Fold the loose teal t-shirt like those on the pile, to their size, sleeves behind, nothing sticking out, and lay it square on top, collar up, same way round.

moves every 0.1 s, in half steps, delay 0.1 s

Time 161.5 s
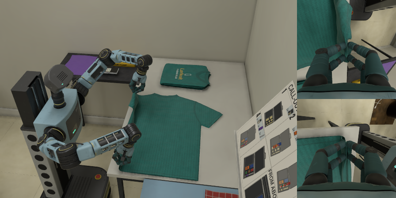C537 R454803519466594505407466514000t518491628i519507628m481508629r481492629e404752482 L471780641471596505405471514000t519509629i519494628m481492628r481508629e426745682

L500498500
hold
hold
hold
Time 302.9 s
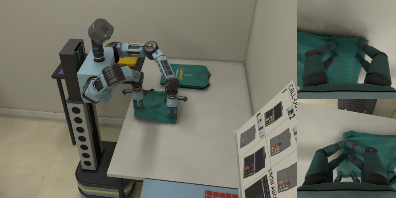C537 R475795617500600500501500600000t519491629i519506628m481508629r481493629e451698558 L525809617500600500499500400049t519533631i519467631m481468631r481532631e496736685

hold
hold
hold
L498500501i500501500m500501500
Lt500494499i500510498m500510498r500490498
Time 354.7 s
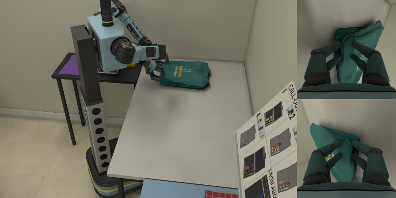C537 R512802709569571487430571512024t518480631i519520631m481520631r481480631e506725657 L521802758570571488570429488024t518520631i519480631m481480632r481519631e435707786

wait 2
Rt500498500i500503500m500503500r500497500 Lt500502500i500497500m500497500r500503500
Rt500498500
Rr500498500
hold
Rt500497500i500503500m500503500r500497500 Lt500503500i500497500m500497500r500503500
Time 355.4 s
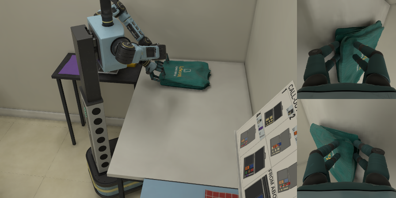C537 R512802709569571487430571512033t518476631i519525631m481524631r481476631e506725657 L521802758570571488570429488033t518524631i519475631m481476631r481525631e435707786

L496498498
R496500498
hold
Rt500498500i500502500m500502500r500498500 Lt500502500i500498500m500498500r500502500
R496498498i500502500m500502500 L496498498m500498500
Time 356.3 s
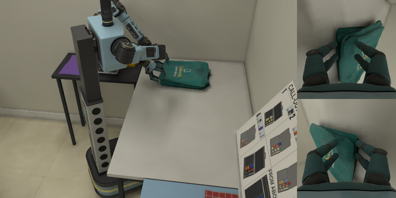C537 R511802709569571487430571512043t518470631i519530631m481529631r481470631e505725658 L519802758570571488570429488043t518530631i519470631m481471631r481530631e434707786

R477498501 L477498501
R475498502 L474498501e470506505
R472498502 L472496502e463510505
R472496502 L472496502e463508505
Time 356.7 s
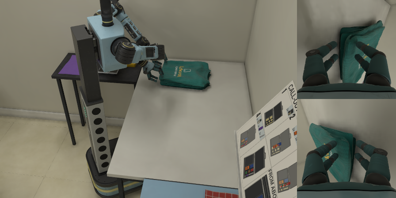C537 R508802709570571487430571512044t518470631i519530631m481530631r481470631e504726659 L516802759570571488570429488044t518530631i519470631m481470631r481530631e430707787

R472494502 L472494502
R472490502 L475490502
R477488501e489508505 L477488501
R478486500e493512500 L480486499
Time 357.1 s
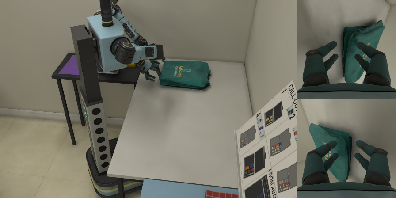C537 R503801710570571487430571512044t518470631i519530631m481530631r481470631e502726660 L512801759570571488570429488044t518530631i519470631m481470631r481530631e425708788

R484486498e493514497 L483484499e473498506
R489490498 Le479500502
hold
hold
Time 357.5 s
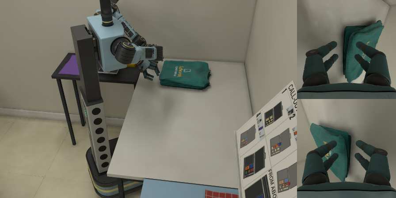C537 R500799710569571487430571512044t518470631i519530631m481530631r481470631e501728660 L509799760570571488570429488044t518530631i519470631m481470631r481530631e421707789

hold
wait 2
R499494498t500497500i500503500m500503500r500497500 L499494498t500503500i500497500m500497500r500503500
R499490498503502501500t500494500i500506500m500506500r500494500 L497488499501502502500t500506500i500495500m500494500r500505500
R499484498502502503500t500495500 L499482498501502504500i500495500r500505500
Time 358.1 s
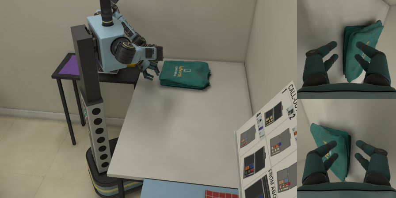C537 R500799710569571487430571512045t518469631i519530631m481530631r481469631e501728660 L509799760570571488570429488045t518531631i519470631m481470631r481531631e420707789

R498478497503502505500t500495500i500505500m500506500r500495500 L498476497502502506500t500504500i500495500m500495500r500505500e506478501
R498470497503500508500t500496500i500504500r500496500 L498470497501500509500t500504500i500495500m500496500r500505500e504470502
R498464497502500511500t500495500i500506500m500506500r500494500 L499462498502500511500t500505500i500494500m500494500r500506500e504464502
R501458497502500511500t500496500e516486494 L499458498503500512500t500505500i500495500e510456501
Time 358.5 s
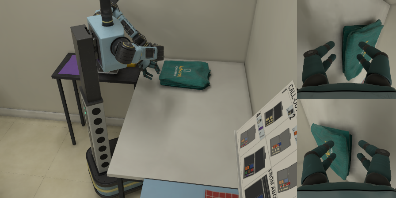C537 R500796710568573488429569514057t518463631i519536631m481537631r481464631e503726659 L509796760567573488572431487056t518537631i519464631m481464631r481536631e420704789

R502456496502500513500t500495500i500506500m500506500r500494500e527480487 L501456497503500512500t500505500i500494500m500494500r500506500e509458499
R502456496502500513500t500496500 L502456496503500515500t500504500e506466498
R505456497503500515500t500495500i500506500m500506500r500494500 L505456497503500515500t500505500i500494500m500494500r500506500e502470499
R507454496503500515500t500496500 L507454496503500515500t500504500e502470499
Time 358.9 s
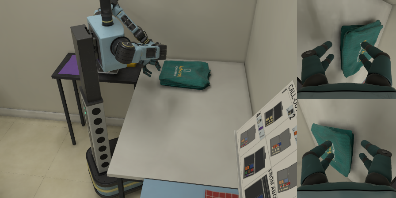C537 R500789710562577489424563514069t518457631i519542631m481542631r481458631e507723657 L509789760563577489576436486069t518543631i519458631m481458631r481542631e421697789

R508454497503500515500t500495500i500506500m500506500r500494500 L507456496503500515500t500506500i500494500m500494500r500506500e508472497
R509456496502500513500t500496500 L507456496503500515500e508476497
R509456496503500512500t500495500i500506500m500506500r500494500 L508456494503500515500t500506500i500494500m500494500r500506500e508482497
R508456494503500512500t500496500e523472485 L508454494502500513500e503488501
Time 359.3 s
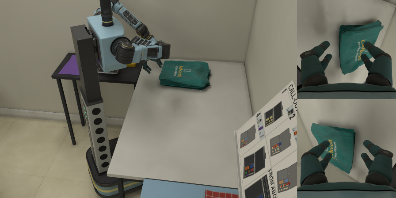C537 R501782710556582490419557515080t518452631i519548631m481548631r481452631e512720654 L510783760556582490581443485081t518549631i519452631m481452631r481548631e421693789

R507456496503500512500t500494500i500506500m500506500r500494500e523462487 L508454494502500513500t500505500i500494500m500494500r500506500e504492499
R508456497502500513500e521458488 L507454496502500513500e500496500
R508456497502500513500t500494500i500506500m500506500r500494500e521458488 L507456496502500513500t500505500i500494500m500494500r500506500e506500501
R509456496502500513500e519464485 L507456496502500513500e509502499
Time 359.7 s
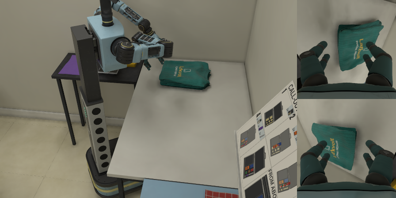C537 R502777710551586492416551516091t518446631i519553631m481553631r481447632e516715651 L511776760550586491585449485091t518554631i519447632m481447632r481553632e421691788

R509456496503500512500t500495500i500506500m500505500r500495500e518468483 L508456494503500512500t500505500i500494500m500494500r500506500e507502500
R510458493503500512500i500504500e516466484 L508456494503500512500e513502498
R508460494502500511500t500495500i500505500m500505500r500495500e514460486 L508460494502500511500t500505500i500495500m500495500r500505500e513502498
R508464494502500511500e511464488 L509462496502500511500e513496498
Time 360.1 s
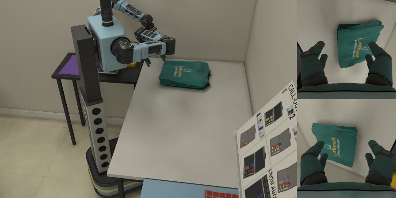C537 R504769710543590493412544516105t518440631i519560631m481560631r481440631e519709648 L513769759543590492588456484104t518560631i519440632m481440631r481560632e422692788

R507468496501500509500t500496500i500505500m500505500r500495500 L507468496501500509500t500505500i500495500m500495500r500505500
R505474497 L505474497
R505482497501500504500 L505480497501500504500
R503488498
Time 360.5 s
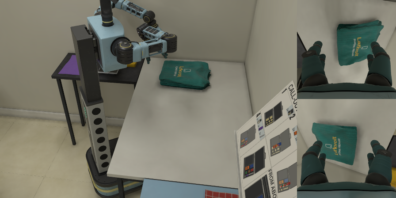C537 R505764709539592494409539516112t518435631i519566631m481565631r481435631e521704646 L514763759538592493591461484112t518566631i519434631m481434631r481566631e424691788

R501494497
hold
hold
B500500499
B503499492
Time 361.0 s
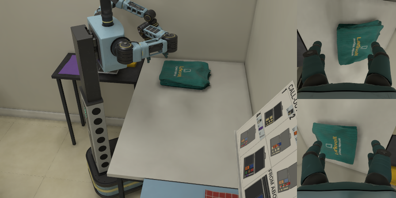C537 R506762709538592494409538517112t518434631i519566631m481566631r481434631e521704646 L514762759537593493591462484112t518566631i519433631m481433631r481567631e425690788

B507497479
B513495462
B518494448
B522492437
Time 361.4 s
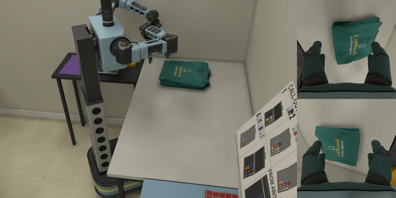C537 R510762705538592492410539521112t518434631i519566631m481566631r481434631e523704640 L522762754537592491590462479112t518566631i519433631m481433631r481567631e435690788

B524490429
B526489425
B526490424
B525491428
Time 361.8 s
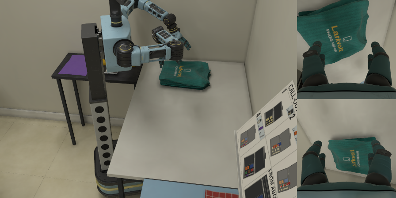C537 R529763687535592485416538539112t518434631i519566631m481566631r481434631e528704621 L550763733534593484584462462112t518566631i519433631m481433631r481567631e470690783

B522491435
B518493445
B514495458
B509497473
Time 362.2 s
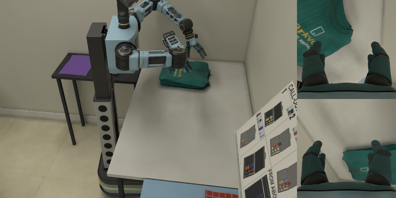C537 R542763666531593478425538554112t518434631i519566631m481566631r481434631e529704602 L571763708530593478576462447112t518566631i519433631m481433631r481567631e502690772

hold
hold
hold
R497498499
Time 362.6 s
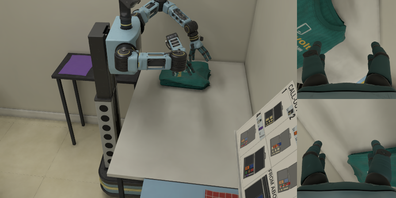C537 R544762661530592477427538557112t518434631i519566631m481566631r481434631e528704598 L576762701530593476573462443112t518566631i519433631m481433631r481567631e509690768

hold
hold
hold
hold
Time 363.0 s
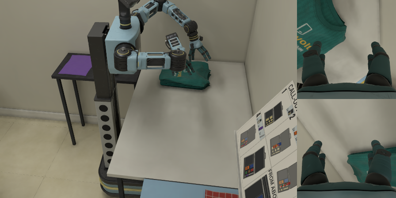C537 R544762661530592477427538557112t518434631i519566631m481566631r481434631e528704597 L575762701530593476573462443112t518566631i519433631m481433631r481567631e509690768

hold
hold
hold
hold
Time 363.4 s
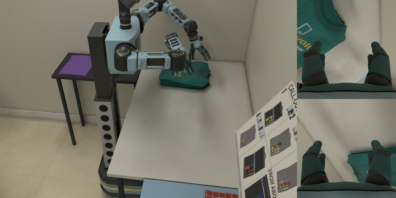C537 R544762661530592477427538557112t518434631i519566631m481566631r481434631e528703598 L575762701530593476573462443112t518566631i519433631m481433631r481567631e509690768

L498500501498496501500
L499502506499492503500
L499504510498486504500
L500506514497482507500
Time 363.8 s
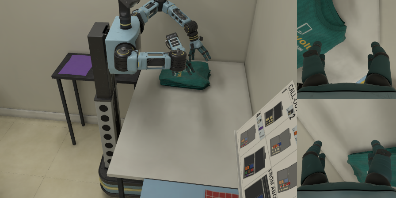C537 R544762661530592477427538557112t518434631i519566631m481566631r481434631e528703598 L576763701529593476574462444112t518566631i519433631m481433631r481567631e509691768

L502506518496478508500
L503508522495474511500
L505510526493468512500
L505512530493464514500
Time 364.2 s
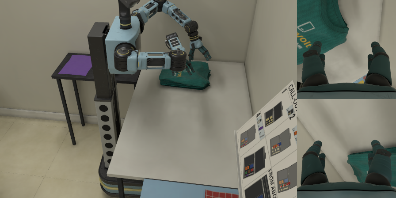C537 R544762661530592477427538557112t518434631i519566631m481566631r481434631e528703598 L576764704528593478581464454112t518566631i519433631m481433631r481567631e509691769

L506514534491458516500
L507516536491456516500
L507516536491454516500
L508516538492454517500
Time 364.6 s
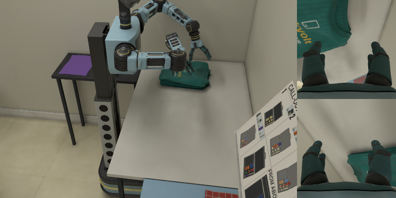C537 R544762661530592477427538557112t518434631i519566631m481566631r481434631e528703598 L577766709525594479591469471112t518566631i519433631m481433631r481567631e508692769

L507516539492454517500
L507516539492454517500
L507516539492456517500
L507516539491456516500
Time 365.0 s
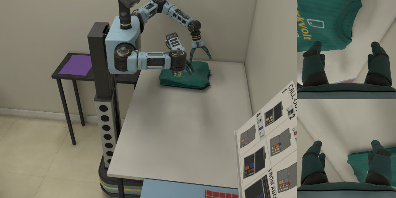C537 R544762661530592477427538557112t518434631i519566631m481566631r481434631e528703597 L579769715522596480597477497112t518566631i519433631m481433631r481567631e508694770

L507516539491454516500
L507516539491454516500
L508516538492454517500
L508516538492454517500
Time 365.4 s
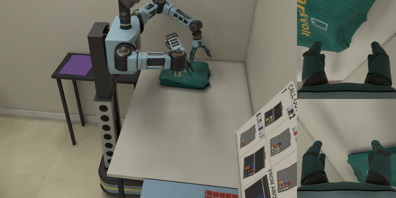C537 R544762661530592477427538557112t518434631i519566631m481566631r481434631e528703597 L580772723517596480596488526112t518566631i519433631m481433631r481567631e507695770

L507516536492454517500
L508516538491454516500
L507516539491456516500
L507516539491456516500
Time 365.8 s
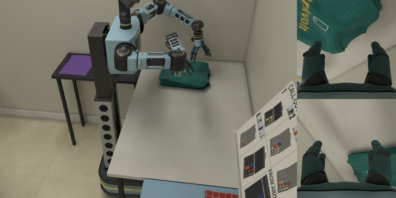C537 R544762661530592477427538557112t518434631i519566631m481566631r481434631e528703597 L582775728514597479588498547112t518566631i519433631m481433631r481567631e508696770

L507516539492454517500
L507516539492454517500
L507516539492454517500
L507516539489454517500
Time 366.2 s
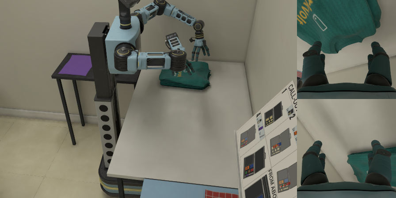C537 R544762661530592477427538557112t518434631i519566631m481566631r481434631e528703597 L583778735510597477574508567112t518566631i519433631m481433631r481567631e509698769

L507516539489454517500
L507516539491454516500
L507514536492456517500e517506489
L506514534494458516500e516504487
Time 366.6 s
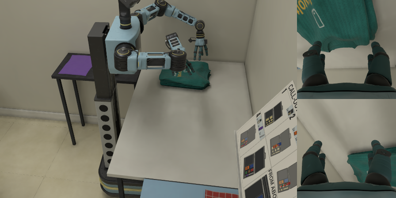C537 R544762661530592477427538557112t518434631i519566631m481566631r481434631e528703597 L584780741507596473553519583112t518566631i519433631m481433631r481567631e510700768

L507512532493462514500
L504510528493466512500
L502510525495472511500
L502508521496476508500
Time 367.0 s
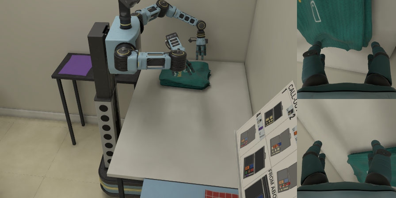C537 R544762661530592477427538557112t518434631i519566631m481566631r481434631e528703597 L586783747505595470528527592112t518566631i519433631m481433631r481567631e512701767

L501506516497480507500
L502504511498484504500
L499502506
hold
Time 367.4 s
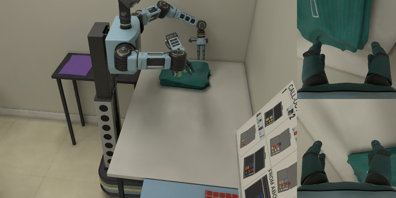C537 R544762661530592477427538557112t518434631i519566631m481566631r481434631e528703597 L587785751504595469516530594112t518566631i519433631m481433631r481567631e513702766

hold
L497496499500500500500
hold
hold
